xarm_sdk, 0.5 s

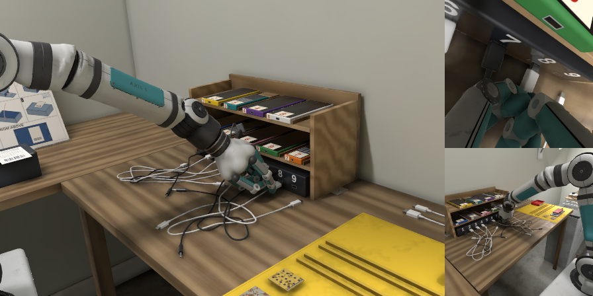R 691 -13 16, 62 -24 -75, -32 -95 4, 5, tips 0 -3 141, -21 7 91, 4 13 148, 14 2 116, 9 -8 117. Base. Camera 160 -779 459, 45 82 -34, 86 -50 -7
arm.set_servo_cartesian([690.7, -12.9, 15.8, 177.0, -41.7, -16.8])
arm.set_gripper_position(25)
arm.move_thumb(0.0, -2.6, 140.8)
arm.move_index(-20.6, 7.2, 90.5)
arm.move_middle(4.2, 13.4, 148.2)
arm.move_ring(14.3, 1.9, 115.5)
arm.move_little(9.4, -8.3, 116.7)
base.move(0.0, 0.0, 0.0)

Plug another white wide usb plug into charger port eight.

arm.set_servo_cartesian([696.5, -11.2, 17.6, 175.5, -42.6, -15.6])
arm.set_gripper_position(0)
arm.move_thumb(0.0, 0.5, 138.6)
arm.move_index(-19.8, 7.0, 92.8)
arm.move_middle(5.4, 7.5, 146.3)
arm.move_ring(13.5, -3.9, 111.5)
arm.move_little(11.5, -4.6, 112.5)
base.move(0.1, 0.0, 0.0)
